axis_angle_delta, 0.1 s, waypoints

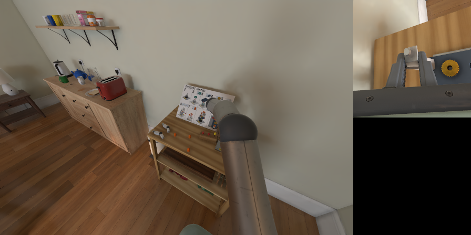R 667 151 979, 31 -68 -66, -90 0 -43, 17. Base. Camera 6 193 1486, 67 39 -63, 51 -86 0

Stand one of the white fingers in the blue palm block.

position: 0.0 0.0 -0.3; gripper: 0.0
base: 0.0 0.0 0.0
